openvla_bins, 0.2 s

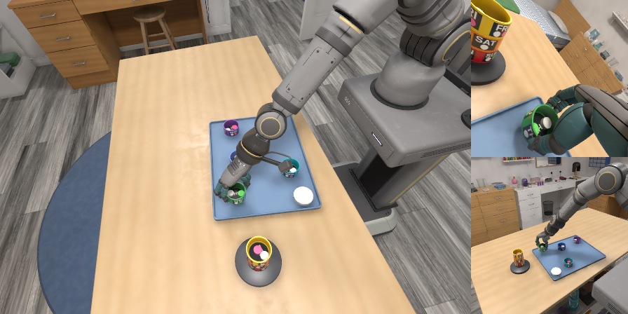R -1 89 609, 7 59 81, -88 42 -23, 44, tips 13 10 105, 21 66 105, 4 66 105. Base. Camera 606, -6 -59 -81

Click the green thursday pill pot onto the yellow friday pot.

131 122 96 128 128 128 91 128 128 128 128 128 128 128 128 128 128 128 128
